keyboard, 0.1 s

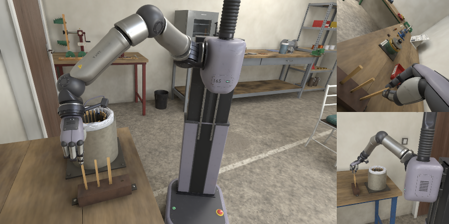R -214 348 404, 1 100 -6, 28 -7 -96, 0, tips 13 31 104, 14 44 106, 6 37 62, -8 33 52. Base. Camera 498, 2 43 90, 100 -6 0

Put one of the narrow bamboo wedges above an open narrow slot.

> r18
